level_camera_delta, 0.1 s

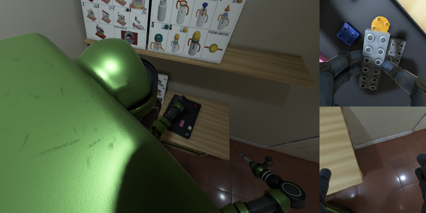R 585 751 58, 43 76 49, 84 -13 -54, 126, tips 0 -75 146, 12 74 147, -12 74 147. L 155 883 494, -1 100 -2, -16 2 99, 25, tips 0 20 144, 12 -21 146, -12 -23 146. Base. Head 58 59. Camera 1805, 0 86 51, 100 0 0

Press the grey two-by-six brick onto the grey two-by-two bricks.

R501500500 L412495519503435504485t500476489i500521492m500522492 B500500500
